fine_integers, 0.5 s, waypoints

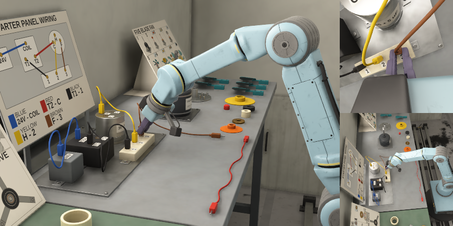R 606 -129 53, 54 -14 -83, -24 -97 0, 12. Base. Camera 160 1040 481, 28 -91 -29, -95 -30 0
60574,-12870,5338,29151,-3512,8900,1159,0,0,0

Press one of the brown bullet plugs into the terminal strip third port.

60574,-12870,4338,29243,-3536,8708,0,-2,-20,0
